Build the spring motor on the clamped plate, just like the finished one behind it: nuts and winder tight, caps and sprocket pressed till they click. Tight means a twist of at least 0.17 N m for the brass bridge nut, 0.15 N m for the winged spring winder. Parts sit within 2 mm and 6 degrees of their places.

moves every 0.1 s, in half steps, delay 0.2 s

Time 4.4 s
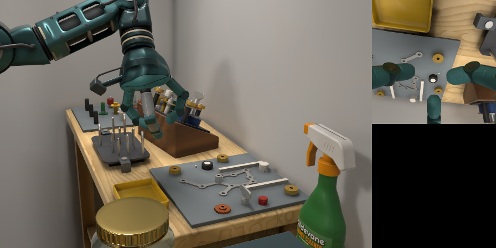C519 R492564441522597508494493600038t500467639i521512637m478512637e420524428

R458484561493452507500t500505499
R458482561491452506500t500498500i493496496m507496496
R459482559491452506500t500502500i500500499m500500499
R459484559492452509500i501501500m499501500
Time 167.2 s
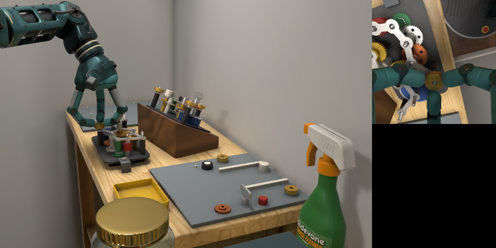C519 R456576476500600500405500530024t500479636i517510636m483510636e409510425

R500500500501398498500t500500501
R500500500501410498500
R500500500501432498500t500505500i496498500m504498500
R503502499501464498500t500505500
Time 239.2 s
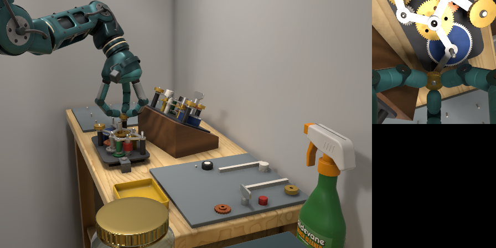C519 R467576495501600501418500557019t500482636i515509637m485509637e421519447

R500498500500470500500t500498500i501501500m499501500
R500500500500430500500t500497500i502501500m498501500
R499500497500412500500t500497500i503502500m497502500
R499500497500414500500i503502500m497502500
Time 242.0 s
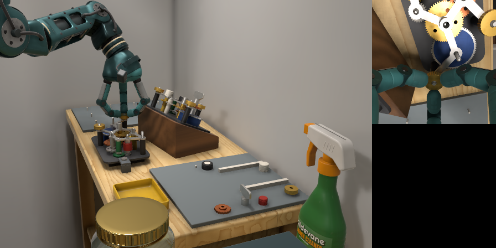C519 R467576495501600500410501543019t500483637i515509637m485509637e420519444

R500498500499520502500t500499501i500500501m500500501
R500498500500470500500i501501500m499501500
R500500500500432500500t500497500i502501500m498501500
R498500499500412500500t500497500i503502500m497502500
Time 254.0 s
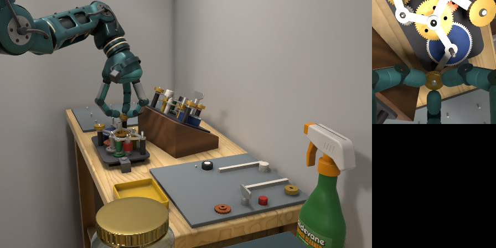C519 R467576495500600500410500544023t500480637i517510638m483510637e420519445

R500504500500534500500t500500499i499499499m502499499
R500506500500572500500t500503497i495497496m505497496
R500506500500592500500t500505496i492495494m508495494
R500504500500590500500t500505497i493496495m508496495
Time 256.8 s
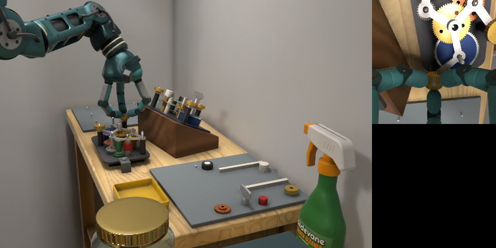C519 R467576495501600500404501530018t500483637i515509637m485509637e418520442

hold
hold
R500502500500540500500
R500502500500570500500t500505497i493496495m507496495
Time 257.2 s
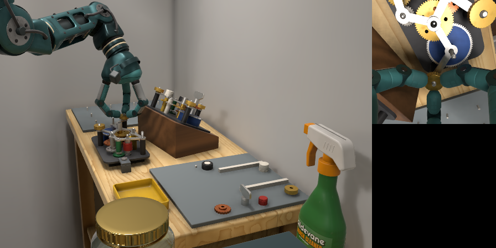C519 R467577495501600500414501551019t500482636i515509637m484509637e420519446

R500500500499558502500t500502499i497499499m503498499
R500498500499518502500t500499500i501500500m499500500
R500498500500468500500t500498500i501501500m499501500
R500498500500430500500t500497500i502501500m498501500
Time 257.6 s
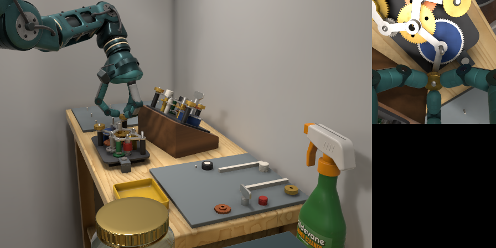C519 R467577495501600500434500575019t500482636i515509637m484509637e423517450

R501498498500410500500t500497500i503502500m497502500
R501500498500414500500t500504500i497498500m503498500
R500502500501444498500t500506500i495497500m505497500
R500504500501484498500
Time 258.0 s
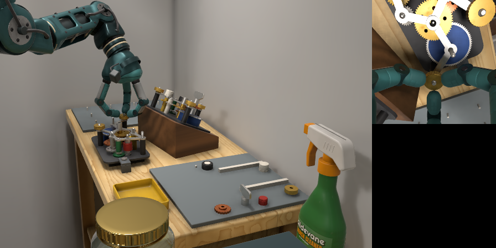C519 R467576495500600500410500544023t500480637i517510637m483510637e420519445

R500504500500534500500t500500499i499499499m501499499
R500506500500572500500t500503497i495497496m504497496
R500506500500590500500t500505496i492496494m508495494
R502502501500590500500i493496495m507496495
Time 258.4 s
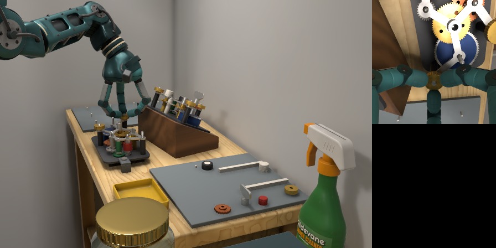C519 R467576495501600500404500530018t500482638i515509638m485509638e418520442

R500500500499560502500t500502499i497499499m502499499
R500498500499520502500t500499501i500500501m499501501
R500498500500470500500t500498501i501501501m498501501
R500498500500432500500t500497500i502501500m497502500
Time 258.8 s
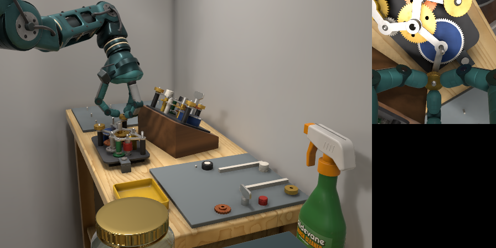C519 R467577495501600500433500575019t500482637i515509637m485509637e423517450

R501500498498412499500t500497500i503502500m497502500
R501500498498414499500t500504499i496498499m504498499
R501502498500444500500t500506499i495497499
R500504500500484500500
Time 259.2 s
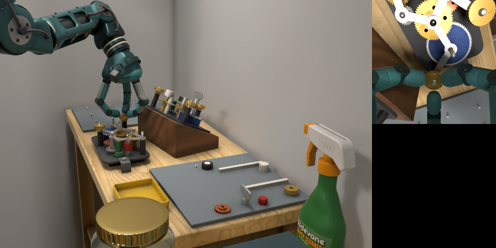C519 R467576495500600500410500544023t500480637i517510637m482510637e420519445

R500504500501534498500t500500499i498499499m501499499
R500504500500572500500t500502497i495497496m505497496
R500504500500592500500t500505496i492495494m508495494
R502502501500590500500i493496495m508496495
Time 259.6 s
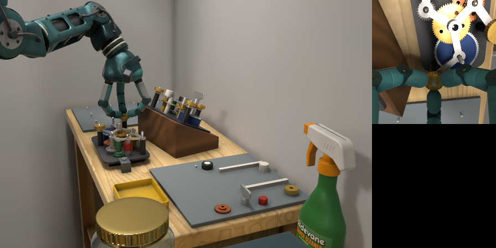C519 R467576495501600500404501529018t500483637i515509638m484509637e419520442

R502500501500560500500t500502499i497499499m502499499
R501498498500520500500t500500501i500500501m499501501
R500498500500470500500t500498501i501501501m498501501
R500498500498432499500t500497500i502501500m497502500
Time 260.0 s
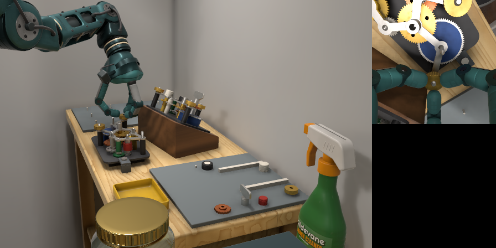C519 R467577495500600500433500575019t500482636i515509637m485509637e423517450

R500500500498412499500t500496500i503502500m497502500
R501500498500414500500t500504499i498499499m504498499
R501502498500444500500t500506499i499499499
R501504498500484500500i499499499
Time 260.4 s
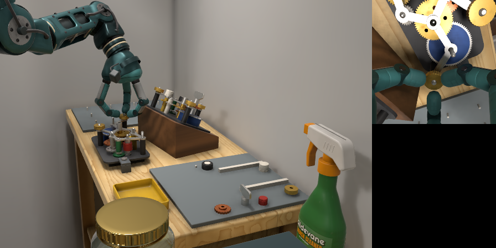C519 R467576495500600500410500544023t500479637i517510637m482510637e420519445

R500504500500534500500t500499500i499500500m501500500
R498504499500572500500t500502498i496497497m504498497
R498504499500592500500t500504497i492496496m507496495
R500502500500588500500i494497496m506497496
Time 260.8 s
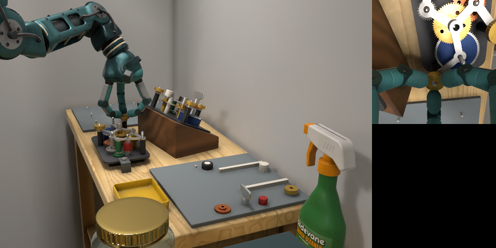C519 R467577495500600500404500529019t500483637i516509637m485509637e419520442

R501500498500558500500t500502499i498499499m502499499
R500498500500520500500t500499500i501501500m499500500
R500498500499470502500i502501500m498501500
R500498500499430502500t500497500i503502500
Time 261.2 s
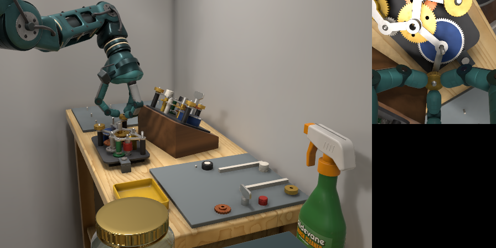C519 R467577495501600501434500575019t500482636i516509636m485509636e423517450

R499498497500410500500t500497500m497502500
R499498497501414498500t500503500i497498500m503498500
R500502500499444497500t500506500
R500504500500484500500
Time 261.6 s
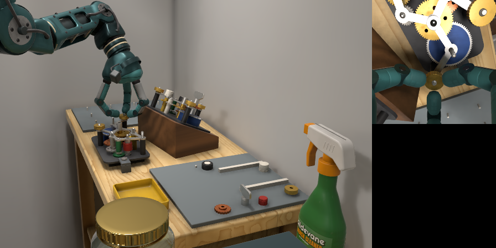C519 R467576495500600500410500544024t500480636i518510637m483510636e420519445

R500504500500534500500t500499500i495497500m500500499
R500504500500572500500t500502498i497498498m503498498
R500504500500590500500t500504497i494497496m507496496
R501502503500588500500m507496496
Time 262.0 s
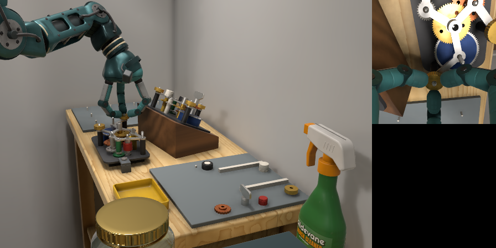C519 R467576495500600500405500530018t500483637i515509637m484509637e419520442

R502500501500560500500t500502499i498499499m502499499
R500498500500520500500t500499500i500500501m499501500
R500498500500470500500i501501500m498501500
R500498500500432500500t500497500i502501500m497502500
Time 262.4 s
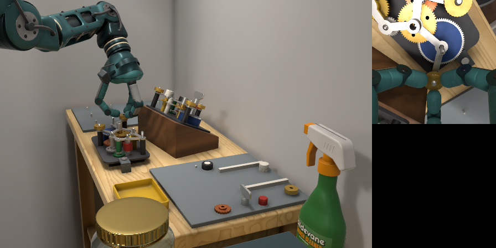C519 R467577495501600500433500575019t500482637i515509637m485509637e423517450

R499500497498412499500t500497500i503501500m496502500
R499500497498414499500t500504500i496498500m503498500
R500502500500444500500t500506500
R500504500500484500500i495497499
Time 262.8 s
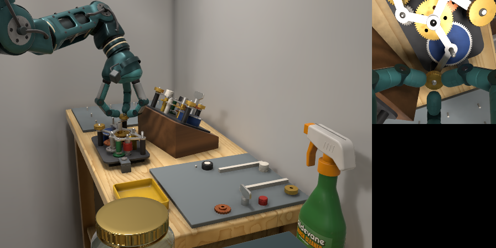C519 R467576495500600500410500544023t500480637i517510637m482510637e420519445

R500504500500534500500t500500499i499499499
R500506500500572500500t500503497i495497496m504498497
R499504502500592500500t500505496i492495494m507496494
R500502500500590500500i492496495m507496495
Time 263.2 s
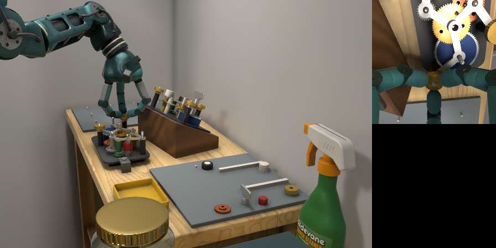C519 R467576495501600500404500529018t500483638i515509638m484509638e418520442

R500500500500560500500t500502499i497498499m502499499
R500498500499520502500t500500501i500500501m499500501
R500498500499470502500t500498501i501501501m498501501
R500498500500432500500t500497500i502501500m497501500
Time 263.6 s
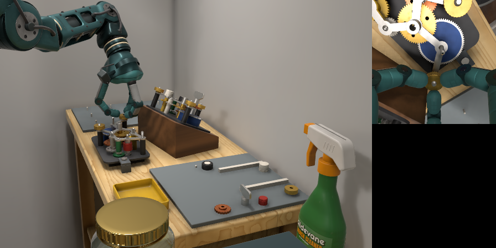C519 R467577495501600500434500575018t500483637i515509637m485509637e423517450

R500500500500412500500t500497500i503502500m497502501
R501500498498414499500t500505499i496498499m504498499
R501502498499444497500i494497499m505497499
R500504500501484498500t500506499
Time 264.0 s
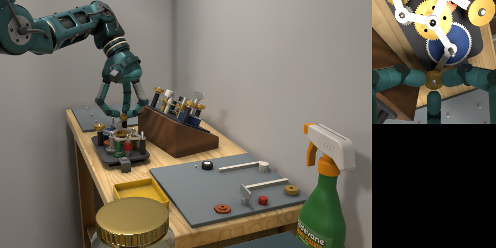C519 R467576495500600500410500545023t500480637i517510638m482510637e420519445

R500504500502532501500t500501499i498499498m501499499
R500506500502572501500t500503497i495497496m505497496
R499506502500592500500t500506496i492495494m508495494
R499504502498590499500t500505497i492496495m508495495
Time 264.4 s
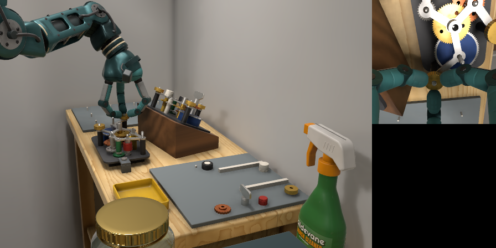C519 R467576495500600500404500529018t500483638i515509638m484509638e418520442

R500500500499558502500t500502499i497498499m502499499
R500498500499520502500t500500501i500500501m499501501
R500498500499470502500t500499501i501501501m498501501
R500498500500432500500t500498500i502501500m497502500
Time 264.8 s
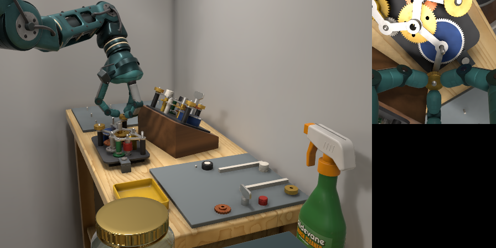C519 R467577495501600500433500575018t500483637i515509637m485509637e423517450

R498500499500412500500t500497500i503502500m496502500
R498500499501414498500t500496500i504502500
R500500500501444498500t500497500i502501500
Rt500499499i501500499m500500499
